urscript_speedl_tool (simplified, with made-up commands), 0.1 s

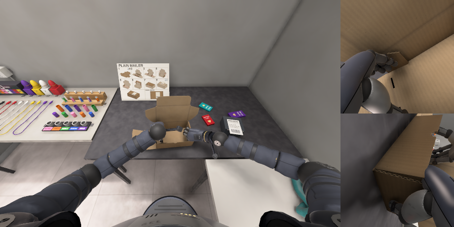R 128 642 406, -10 65 76, -99 2 -15, 4, tips 16 39 122, 19 58 125, 3 57 124, -13 57 120, -27 55 108. L -55 610 376, 0 100 0, 15 0 -99, 96, tips 13 9 123, 21 -102 125, 3 -102 125, -12 -104 121, -28 -101 104. Base. Head 0 48. Camera 671, 0 74 67, 100 0 0

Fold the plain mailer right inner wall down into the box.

right: speedl(in_tool([0.000, 0.000, 0.000, 0.00, 0.00, 0.00]), a=5)
right: rq_move(255)
right: set_thumb([0.000, 0.000, 0.000])
right: set_index([0.000, 0.000, 0.000])
right: set_middle([0.000, 0.000, 0.000])
right: set_ring([0.000, 0.000, 0.000])
right: set_little([0.000, 0.000, 0.000])
left: speedl(in_tool([0.008, -0.002, -0.001, 0.00, 0.00, 0.00]), a=5)
left: rq_move(0)
left: set_thumb([0.000, 0.000, 0.000])
left: set_index([0.000, 0.000, 0.000])
left: set_middle([0.002, -0.008, 0.009])
left: set_ring([0.000, 0.000, 0.000])
left: set_little([0.000, 0.000, 0.000])
set_base([0.000, 0.000, 0.00])
set_head([0.00, 0.00])
